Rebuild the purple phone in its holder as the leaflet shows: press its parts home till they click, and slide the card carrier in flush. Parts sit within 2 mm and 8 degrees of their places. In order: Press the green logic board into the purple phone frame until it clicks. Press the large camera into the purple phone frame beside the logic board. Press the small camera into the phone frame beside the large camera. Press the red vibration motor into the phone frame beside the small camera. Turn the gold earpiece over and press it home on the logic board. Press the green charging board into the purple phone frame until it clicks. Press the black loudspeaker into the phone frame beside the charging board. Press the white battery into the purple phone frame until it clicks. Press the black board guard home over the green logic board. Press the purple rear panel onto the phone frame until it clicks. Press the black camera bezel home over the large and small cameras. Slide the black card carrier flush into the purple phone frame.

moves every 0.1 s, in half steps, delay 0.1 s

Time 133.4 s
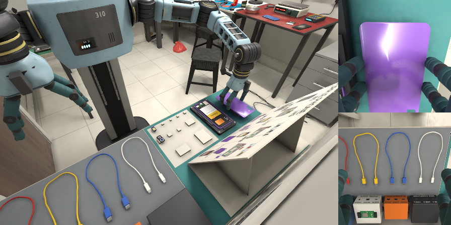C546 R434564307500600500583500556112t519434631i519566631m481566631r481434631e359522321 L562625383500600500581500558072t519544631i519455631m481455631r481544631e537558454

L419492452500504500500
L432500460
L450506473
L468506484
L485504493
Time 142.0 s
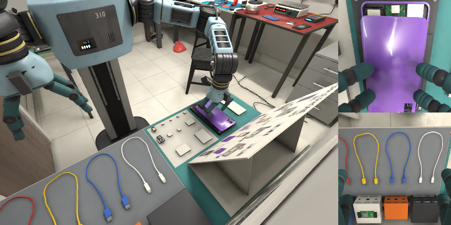C546 R434564307500600500583500556112t519434631i519566631m481566631r481434631e359522321 L541625367501600501584499554047t519532615i519468615m481468616r481532616e537560443

Lt500516515i500484515m500484515r500516515
L500498500i500487510m500487510r500513510
Lt500507503m500494503
Lt500504501
hold
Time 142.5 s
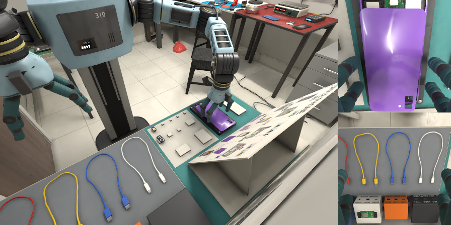C546 R434564307500600500583500556112t519434631i519566631m481566631r481434631e359522321 L542624366502600502585497553086t519551631i519449631m481450631r481551631e537560441

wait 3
L500504502
L500510502
L500514502
L498512502
L498510500
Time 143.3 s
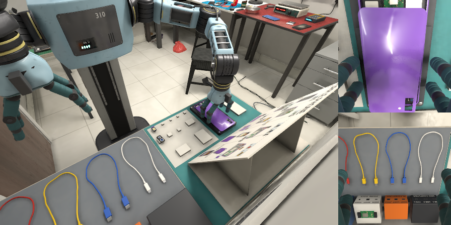C546 R434564307500600500583500556112t519434631i519566631m481566631r481434631e359522321 L542626366502600502584497553086t519551631i519449631m481450631r481551631e537560441

L498506500
hold
hold
Lt500494500i500505500m500505500r500496500
hold
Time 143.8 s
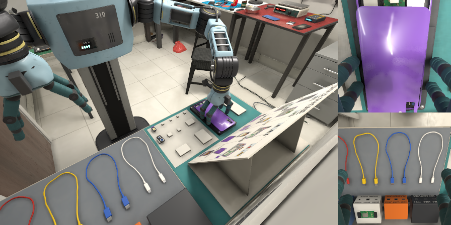C546 R434564307500600500583500556112t519434631i519566631m481566631r481434631e359522321 L542627366502600502584497553084t519550631i519449631m481450631r481550631e536561441

Lt500494500m500505500r500496500
Lt500497499i500499500m500499500r500496500
L500500502t500498500i500503500m500503500r500498500
Lt500495500i500509500m500509500r500493500
Lt500495501i500510501m500511501r500492501
Lt500494499i500511500m500511500r500492500
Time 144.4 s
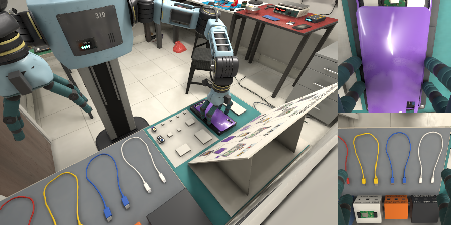C546 R434564307500600500583500556112t519434631i519566631m481566631r481434631e359522321 L542627366502600501584497553073t519543631i519453631m481454631r481545631e536561441

Lt500494498r500492500
Li500508500
hold
Lt500495500
Lt500500501i500501500m500501500r500501499
L500500502
L500496502m500501500
L497492506m500502500r500498500
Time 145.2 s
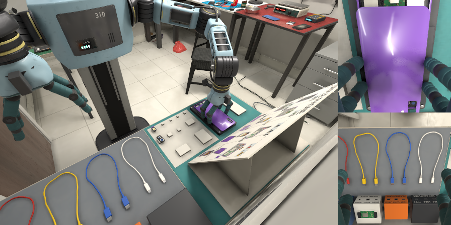C546 R434564307500600500583500556112t519434631i519566631m481566631r481434631e360522321 L542627366502600502584497553073t519543630i519454631m481455631r481545631e536561441

L494490509500500502500t500498500
L491490515497500504500t500497498i500503500m500503500r500497500
L491494519t500499500m500503500
L491498519497500504500t500503500i500501499m500500499r500500499
Lt500503501
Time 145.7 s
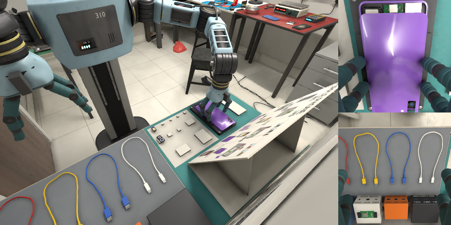C546 R434564307500600500583500556112t519434631i519566631m481566631r481434631e359522321 L540626369501600500585499553069t519542629i519457631m481458631r481543630e537560445

Lt500502501r500501500
Lm500499500
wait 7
L501498496500498498500t500505501i500494501m500495501r500505501
L504498490500496498500
L506500487500496498500
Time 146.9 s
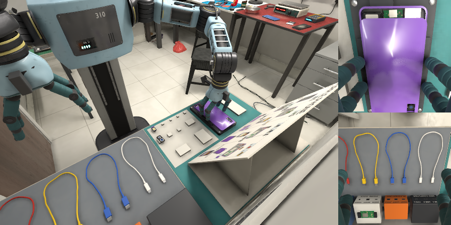C546 R434564307500600500583500556112t519434631i519566631m481566631r481434631e359522321 L541626368500600500584499554078t519547631i519453631m481453631r481547631e537560444

L506502487m500498500r500502500
L503506492500498498500t500501500
L501506496
L498506500
hold
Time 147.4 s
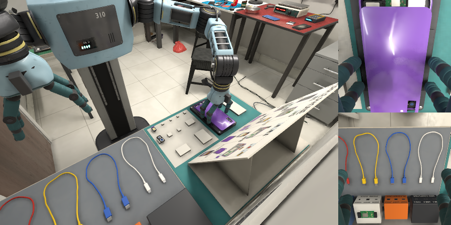C546 R434564307500600500583500556112t519434631i519566631m481566631r481434631e359522321 L542627367501600501583499555082t519549631i519451631m481451631r481549631e537561442

hold
L500500502
Lt500496500i500505500m500506499r500495500
hold
Lt500496500i500505499m500506497r500495499
Lt500495496i500505496m500504495r500495495
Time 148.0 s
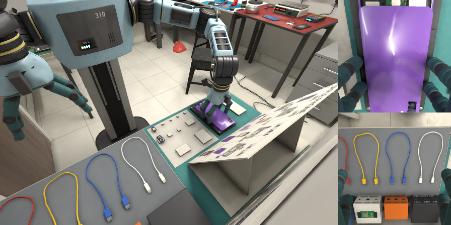C546 R434564307500600500583500556112t519434631i519566631m481566631r481434631e359522321 L542627367501600501583499555075t519546631i519454631m481456630r481545631e537561442

Lm500502500r500499500
Lt500497500i500507501m500507501r500494501
Lt500494503i500513503m500513502r500488502
Lt500491503i500516503m500517500r500483501
Lt500493501i500512501m500513500r500487500
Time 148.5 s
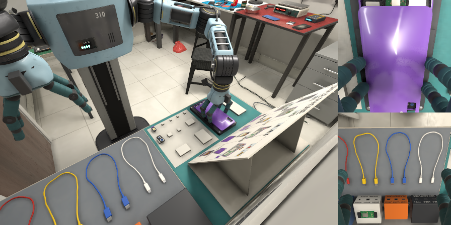C546 R434564307500600500583500556112t519434631i519566631m481566631r481434631e359522321 L542627367501600500583499556069t519542631i519458631m481461629r481542631e537561442

Li500513500m500509500r500487500
Lt500499500i500507499m500503497r500496499
Lt500499500i500509498m500504496r500494498
Lt500498500i500510498m500506496r500493498
Lt500496500i500512498m500508497r500491498
Lt500497500i500509499m500506499r500493499
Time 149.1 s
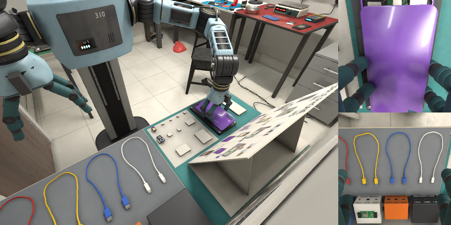C546 R434564307500600500583500556112t519434631i519566631m481566631r481434631e360522321 L541627366501600501583499556060t519537631i519461630m481467626r481536630e537561442

L500500502497502504500t500499500i500501500m500500501r500498500
L500496502494502509500t500501499i500498500m500497501r500501500
L500494502492500513500t500501500
L500494502492500513500t500502501i500497502m500496503r500501502
L500494502t500503501i500497502m500497504r500502502
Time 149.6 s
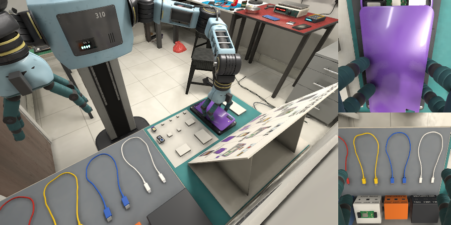C546 R434564307500600500583500556112t519434631i519566631m481566631r481434631e360522321 L542626367496600498583505555060t519537630i519461630m481466626r481537630e537561444

Lt500502501
L500498502498500502500t500502501
Lt500503501i500498500m500498502r500503501
Lt500504501r500504501
hold
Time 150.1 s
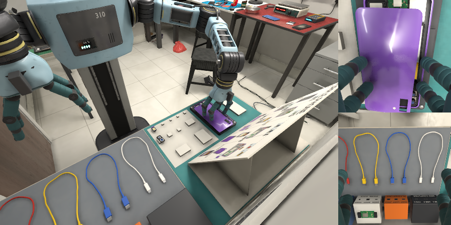C546 R434564307500600500583500556112t519434631i519566631m481566631r481434631e359522321 L542625367493600495583508555067t519541632i519458631m481462631r481539632e537560445

Lr500503500
Lt500501499
hold
Lt500504499i500496500m500495500r500506499
Lt500505499i500495500m500492500r500509499
Li500495500m500491500r500510499
Lt500503500i500496500m500493500r500505500
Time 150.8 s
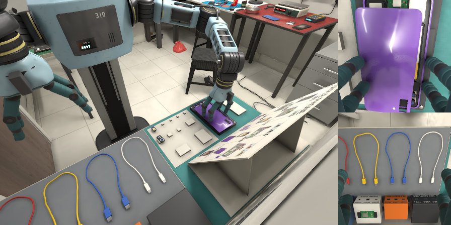C546 R434564307500600500583500556112t519434631i519566631m481566631r481434631e360522321 L542626367493600495583508555078t519547631i519453631m481455632r481548631e537561445

Lr500501500
hold
Lt500501500
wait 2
L496498499503500494500t500507500i500493500m500492500r500506500
L494496497506500491500
L491496494511500486500
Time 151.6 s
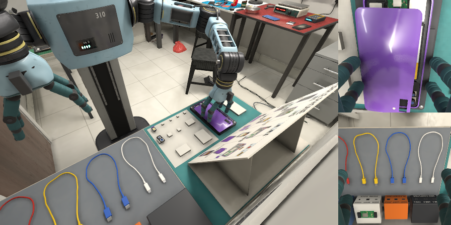C546 R434564307500600500583500556112t519434631i519566631m481566631r481434631e359522321 L542625366495600497583506555091t518554631i519447631m481447632r481553632e537560444

L491498494511500486500
L492504497508500487500
L496508499
L496508501
L498506502t500497500i500502500m500503500r500498500
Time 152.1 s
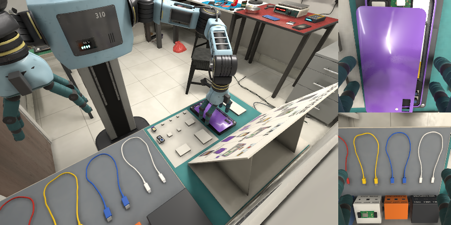C546 R434564307500600500583500556112t519434631i519566631m481566631r481434631e359522321 L541626366503600502583497555095t518556631i519445631m481444632r481555631e536561441

L500504502i500505501m500504501r500495501
L502502502t500496500i500504500m500502500r500497500
L504500503t500497499m500502499r500497499
L505498505t500496500i500503499r500497499
L505498505t500496500i500503499m500502499r500497499
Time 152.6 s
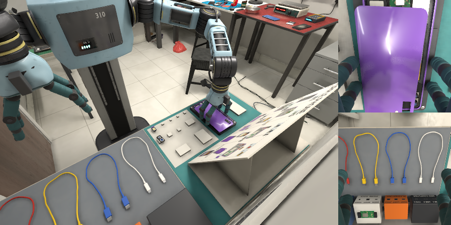C546 R434564307500600500583500556112t519434631i519566631m481566631r481434631e359522321 L541627366503600502583497555086t519551631i519449631m481448631r481551631e536561441

L503498505m500504500r500497500
L501500504t500497500i500504500m500504500r500495500
Lt500493500i500509501m500509501r500490501
Lt500496500i500505500m500505500r500496500
Lt500499500i500502500m500501500
